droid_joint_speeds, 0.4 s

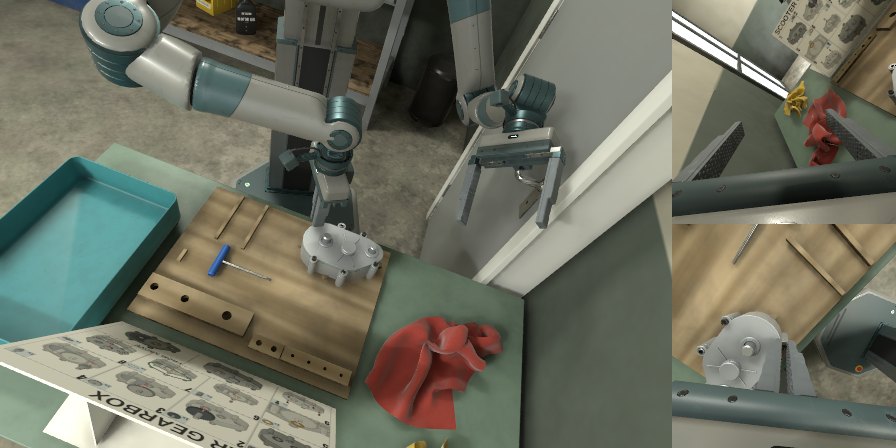R joints 72 16 -97 100 -109 82 165, 527 1 75, 0 0 -100, -98 -20 0, 9. L joints 8 27 4 128 38 -63 132, 643 289 268, 88 -32 -36, -48 -55 -68, 128. Torso joints 814. Base. Camera 1041 -102 757, -58 17 -79, 4 98 18

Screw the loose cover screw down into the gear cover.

[0.00, 0.01, 0.00, 0.01, 0.00, -0.01, 0.00, 0.83, 0.00, 0.00, 0.00, 0.00, 0.00, 0.00, 0.00, 0.00, 0.000, 0.000, 0.000, 0.000]
